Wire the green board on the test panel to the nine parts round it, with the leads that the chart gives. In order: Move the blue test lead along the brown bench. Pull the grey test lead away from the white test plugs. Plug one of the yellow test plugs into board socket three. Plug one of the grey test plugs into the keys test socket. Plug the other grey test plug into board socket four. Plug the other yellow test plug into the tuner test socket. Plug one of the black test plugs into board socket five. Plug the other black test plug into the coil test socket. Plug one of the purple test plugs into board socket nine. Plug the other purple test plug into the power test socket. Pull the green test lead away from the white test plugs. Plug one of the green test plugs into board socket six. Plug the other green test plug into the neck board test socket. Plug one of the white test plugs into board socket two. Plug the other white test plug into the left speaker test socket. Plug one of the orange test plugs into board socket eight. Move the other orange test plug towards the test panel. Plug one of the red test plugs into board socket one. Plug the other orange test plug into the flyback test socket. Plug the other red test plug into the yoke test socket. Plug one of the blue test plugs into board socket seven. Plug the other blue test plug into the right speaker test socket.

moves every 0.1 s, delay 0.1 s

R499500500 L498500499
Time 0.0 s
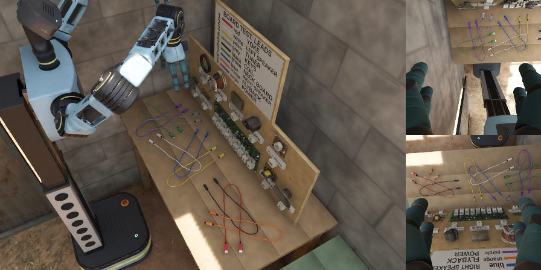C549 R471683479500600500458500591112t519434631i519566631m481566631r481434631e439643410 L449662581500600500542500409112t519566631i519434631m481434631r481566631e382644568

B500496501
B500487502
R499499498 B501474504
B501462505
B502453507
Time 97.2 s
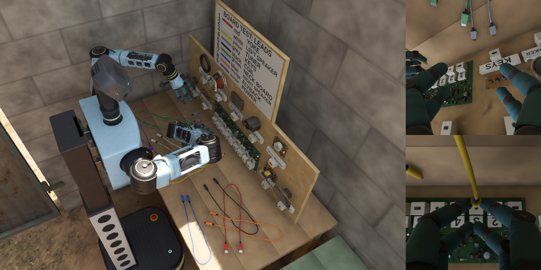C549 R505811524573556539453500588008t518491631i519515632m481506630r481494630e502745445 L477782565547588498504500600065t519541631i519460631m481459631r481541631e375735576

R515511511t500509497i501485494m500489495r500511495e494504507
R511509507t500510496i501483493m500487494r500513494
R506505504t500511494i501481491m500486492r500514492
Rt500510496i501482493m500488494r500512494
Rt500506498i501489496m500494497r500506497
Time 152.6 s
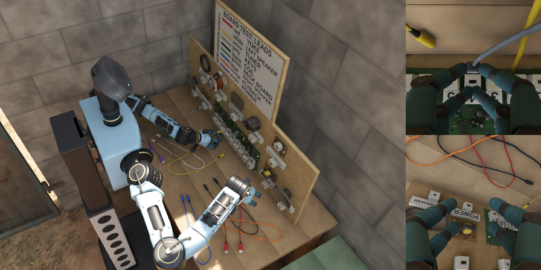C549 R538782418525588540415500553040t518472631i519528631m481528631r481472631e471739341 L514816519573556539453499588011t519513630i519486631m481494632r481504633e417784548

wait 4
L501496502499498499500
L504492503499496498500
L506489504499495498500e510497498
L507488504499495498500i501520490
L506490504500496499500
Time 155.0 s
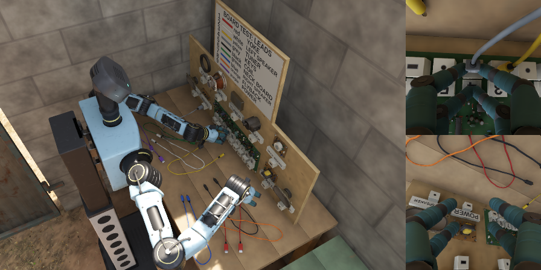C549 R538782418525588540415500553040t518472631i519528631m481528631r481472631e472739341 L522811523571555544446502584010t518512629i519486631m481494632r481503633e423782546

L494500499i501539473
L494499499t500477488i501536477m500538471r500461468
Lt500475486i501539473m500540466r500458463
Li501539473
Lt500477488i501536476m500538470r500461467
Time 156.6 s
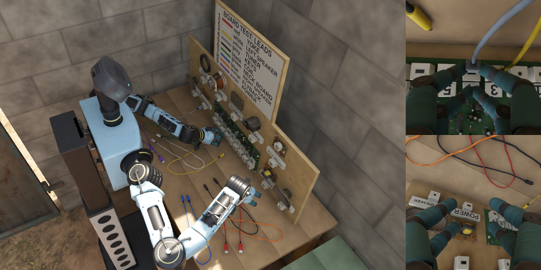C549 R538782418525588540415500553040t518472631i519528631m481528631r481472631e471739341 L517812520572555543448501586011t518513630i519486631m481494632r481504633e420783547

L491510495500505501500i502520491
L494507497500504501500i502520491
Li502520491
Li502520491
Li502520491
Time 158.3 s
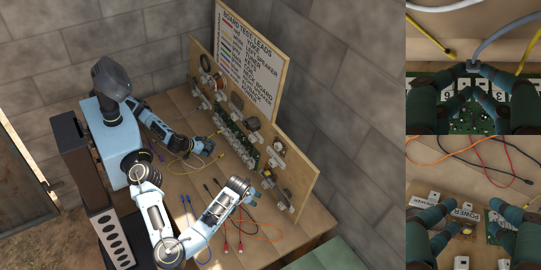C549 R538782418525588540415500553040t518472631i519528631m481528631r481472631e471739341 L506817507573556538453500588011t518513630i519486631m481494632r481504633e415787544

L496519493i502520491
L498515497i502520491
L498511499i502520491
L498506500i502520491
Li502520491
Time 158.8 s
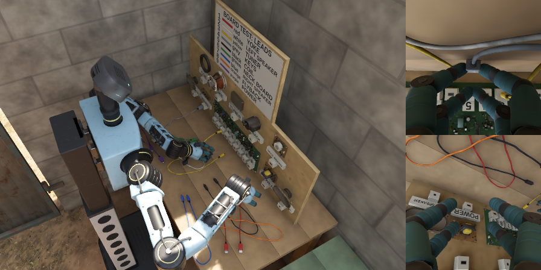C549 R538782418525588540415500553040t518472631i519528631m481528631r481472631e472739341 L504823505573556539453500588011t518513630i519486631m481494632r481504633e414789542

Li502519491
Li502519491
Li501520491
Li501520491
Lt500491497i501515494m500518491r500481490
Lt500497499i500505498m500506497r500493497
Lt500501500i500499500m500499500r500501500
Lt500503500i500497500m500497500r500503500
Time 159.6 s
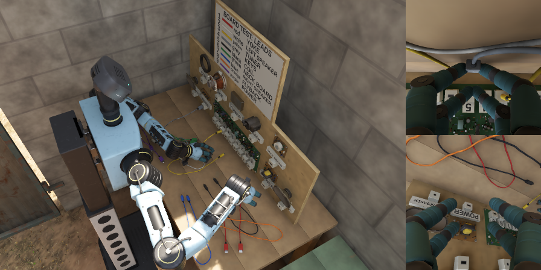C549 R538782418525588540415500553040t518472631i519528631m481528631r481472631e472739341 L504824505573556539453500588012t518513630i519486631m481494632r481504633e414789542

Lt500505500i500495500m500495500r500505500
Lt500512500i500490500m500485499r500518498
Lt500509501i500493500m500487499r500516498
Lt500503501i500498500r500512498
Lt500498501
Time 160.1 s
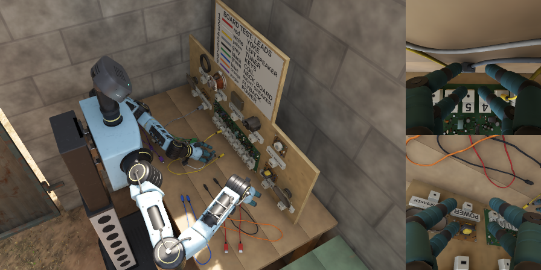C549 R538782418525588540415500553040t518472631i519528631m481528631r481472631e472739341 L504824505573556539453500588031t518524630i519477631m481482632r481518632e414789542

hold
hold
hold
hold
hold
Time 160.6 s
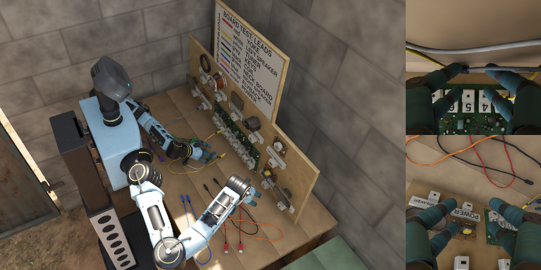C549 R538782418525588540415500553040t518472631i519528631m481528631r481472631e472739341 L504824505573556539453500588028t518522631i519478631m481478631r481522631e414789542

hold
L499496500t501508500i500492500m500492500r500508500
L499490500
L499481500
L498473500499500502500r500503500
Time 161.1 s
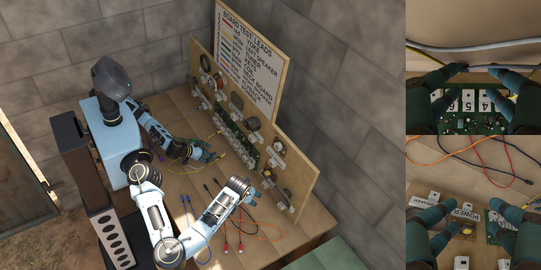C549 R538782418525588540415500553040t518472631i519528631m481528631r481472631e472739341 L504824505573556539453500588035t518526632i519475631m481475631r481526631e414789542

L496469499497500505500
L495469498496500508500
L493474497493500513500
L491480496491500517500
L489486495489500520500
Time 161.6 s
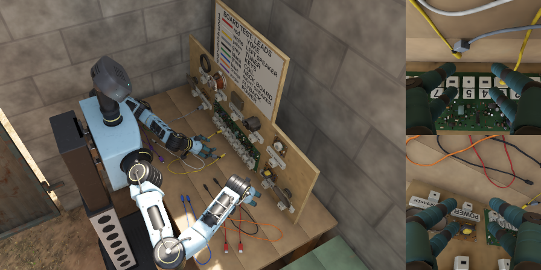C549 R538782418525588540415500553040t518472631i519528631m481528631r481472631e472739341 L503813504569563536453500588044t519530631i519470631m481470631r481530631e417787543

L488490494488500522500
L487492494488500523500
L487492494488500523500
L488493494489500521500
L489494495490500519500
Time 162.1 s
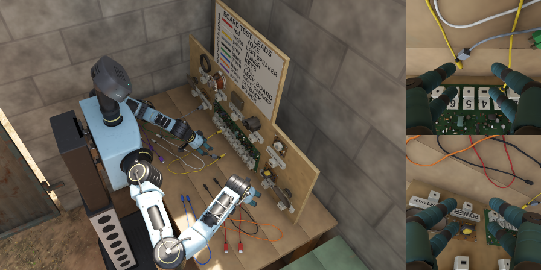C549 R538782418525588540415500553040t518472631i519528631m481528631r481472631e471739341 L499809502550582526453500588044t519530631i519470631m481470631r481530631e421786540

L492496496492500515500
L494497497494500511500
L496498499
hold
L498499500
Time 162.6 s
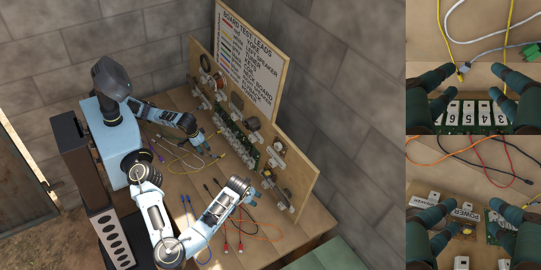C549 R538782418525588540415500553040t518472631i519528631m481528631r481472631e471739341 L495808500531594516453500588044t519530631i519470631m481470631r481530631e425786537

hold
hold
L500501501501501499500t500494500i500505500m500505500r500495500
L501502501501503498500
L503504501503506495500t500494500i500505500m500505500r500495500
L506506501504509491500t500495500i500505500m500506500r500495500
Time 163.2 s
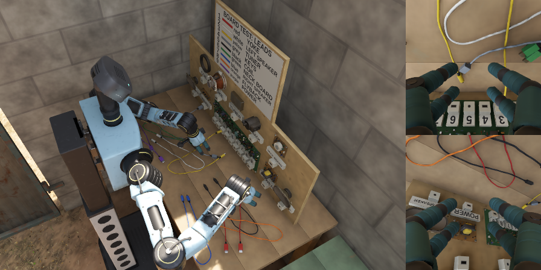C549 R538782418525588540415500553040t518472631i519528631m481528631r481472631e471739341 L496808500530594515455500589036t519525631i519473631m481473631r481526631e425786537

L508508502505512488500t500498500i500502500m500502500r500498500
L510511503505514485500t500492498i500511497m500511497r500489497
L511512503505516484500t500499500i500503500m500502500r500497500
L511512503505517483500t500494498i500508498m500509498r500492498
L511512503504518482500t500503501i500498501m500498501r500502501
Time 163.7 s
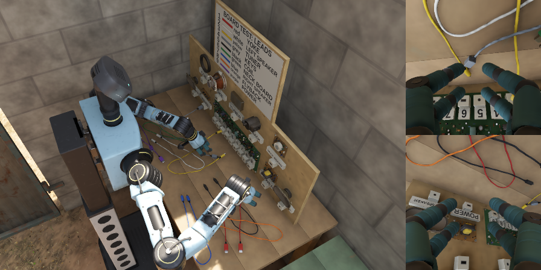C549 R538782418525588540415500553040t518472631i519528631m481528631r481472631e471739341 L499811501546588515468500595021t519519630i519481630m481481630r481519630e420786542

L511513503504518482500
L511513503503518482500
L510513504502518482500
L510513504501517482500
L510513505500517482500
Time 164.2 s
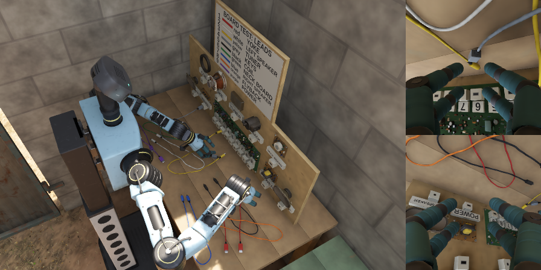C549 R538782418525588540415500553040t518472631i519528631m481528631r481472631e471739341 L505817501569572505494500600026t519521631i519479631m481479631r481520631e412785549

L508515504499515484500
L507515504499513486500
L505514503499510490500
L504513502499507493500
L502511501
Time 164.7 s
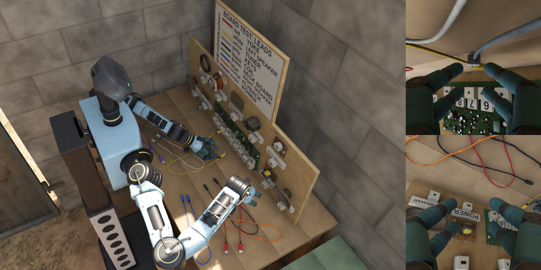C549 R538782418525588540415500553040t518472631i519528631m481528631r481472631e471739341 L509822502581558491511500599026t519521631i519479631m481479631r481520631e404783553

L501508501
hold
hold
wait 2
Lt500494500i500505500m500505500r500496500
hold
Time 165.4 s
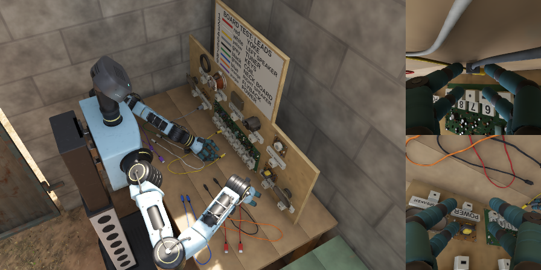C549 R538782418525588540415500553040t518472631i519528631m481528631r481472631e471739341 L510824503582556489514500599026t519521631i519479631m481479631r481520631e403784553

Lm500505500r500496500
Lt500494499i500505500m500505500r500496500
Lt500494499i500505500m500505500r500496500
Lt500496500i500502500m500505500r500496500
Lt500500499i500499500m500505500r500496500
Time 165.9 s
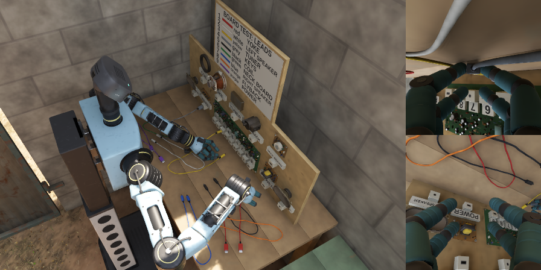C549 R538782418525588540415500553040t518472631i519528631m481528631r481472631e472739341 L510824503582556489514500599014t518515631i519485631m481486631r481515631e403784553

Lt500500499m500505500r500496500
L500500500m500505500r500496500
Lm500505500r500496500
Lm500504500r500496500
Lt501500500r500496500
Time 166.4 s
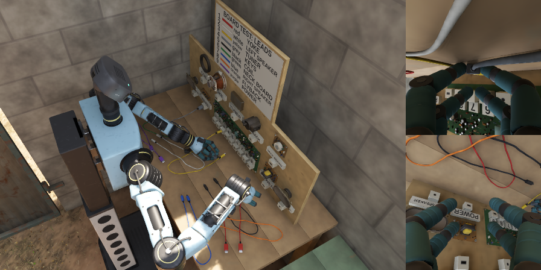C549 R538782418525588540415500553040t518472631i519528631m481528631r481472631e472739341 L510824503582556488514500599015t518515631i519484631m481492631r481510631e403784553

Lr500495500
Lt500490496i500516494m500516492r500485493
Lt500480490i500531483m500530480r500472481
Lt500473484i500540472m500539467r500463469
Lt500479489i500533480m500532476r500470478
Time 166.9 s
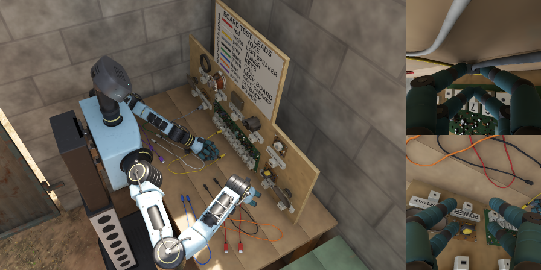C549 R538782418525588540415500553040t518472631i519528631m481528631r481472631e471739341 L510824502582556489514500599011t519514630i519486631m481495631r481506631e403784553

Lt500485494i500525487m500524484r500478486
Lt500490496i500519491m500519489r500484490
hold
hold
hold
hold
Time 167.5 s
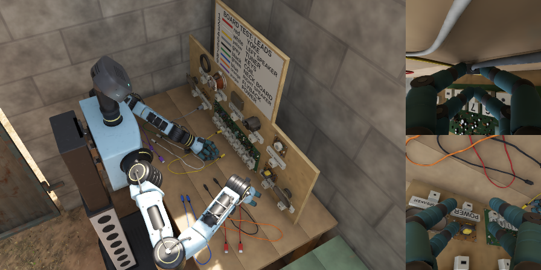C549 R538782418525588540415500553040t518472631i519528631m481528631r481472631e471739341 L510824502582556489514500599011t519513630i519486631m481496631r481506630e403784553

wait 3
L499498501
L499496501
L499493501
L498489500
L498486500
L499484500
L499485500
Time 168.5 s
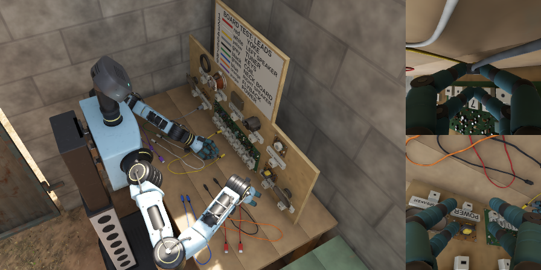C549 R538782418525588540415500553040t518472631i519528631m481528631r481472631e471739341 L510822503582556489514500599011t519513630i519486631m481496631r481506630e404783554

L499487500
L499491500
hold
hold
hold
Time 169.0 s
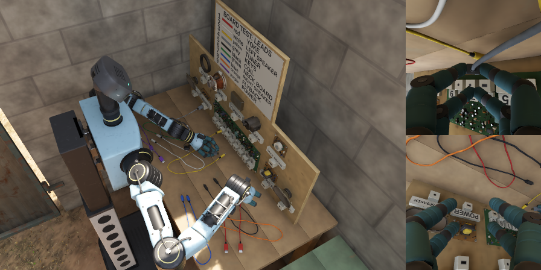C549 R538782418525588540415500553040t518472631i519528631m481528631r481472631e471739341 L510817502582556489514500599011t519513630i519486631m481496631r481506630e404782555

hold
L499497501500499500500
L498494502500498500500i501519491
L497491503500495500500i501519491
L495488505500491500500i501519491
L493486506500486500500i501519491
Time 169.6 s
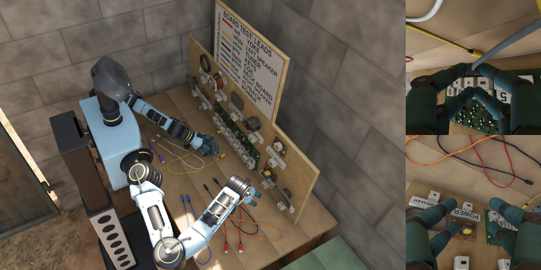C549 R538782418525588540415500553040t518472631i519528631m481528631r481472631e471739341 L510816503582556491511500599011t519513630i519486631m481496631r481506630e404782555

L492485508500481500500i501520491
L490486510500478500500t499486495i501524488m500523486r500478488
L490486511500476499500t499483493i501527485m500526482r500475484
L490487512500475499500t500481491i501531482m500530479r500471481e506513482
L491488512500475499500t500478489i501534478m500532475r500468477
